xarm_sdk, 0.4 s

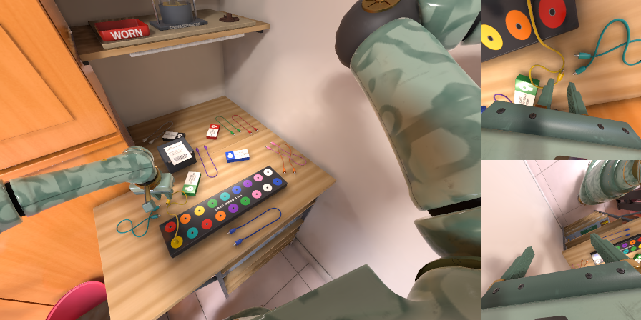R 141 -489 380, 0 0 -100, 0 100 0, 110. L 542 103 51, 18 -4 -98, 28 96 1, 26. Base. Head -20 47. Camera 135 -27 591, 64 -24 -73, -34 -94 0
right.set_servo_cartesian([141.4, -488.9, 380.3, -180.0, 0.0, -180.0])
right.set_gripper_position(850)
left.set_servo_cartesian([541.6, 102.9, 51.5, 179.3, 10.3, 163.3])
left.set_gripper_position(203)
base.move(0.0, 0.0, 0.0)
head.move(-20.1, 46.8)

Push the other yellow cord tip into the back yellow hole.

right.set_servo_cartesian([141.4, -489.5, 380.1, -180.0, 0.0, -180.0])
left.set_servo_cartesian([544.7, 103.9, 39.0, 179.9, -0.2, 155.5])
